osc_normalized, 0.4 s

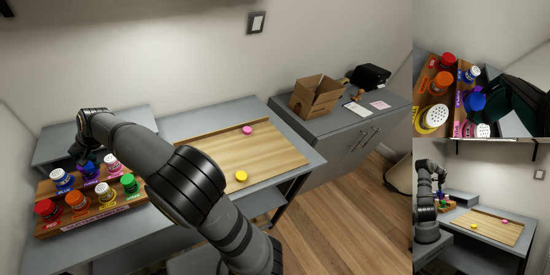R 481 330 1008, 0 -1 -100, 62 78 -1, 25, tips 12 13 105, 13 63 105, 6 37 53. Base. Camera 15 129 1485, 65 -27 -71, -38 -93 0

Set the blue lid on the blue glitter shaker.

[0.138, 0.448, -0.046, 0.000, 0.000, 0.000, 0.76, 0.000, 0.000, 0.000, 0.000, 0.000, 0.000, 0.000, 0.000, 0.000, 0.000, 0.000, 0.000]
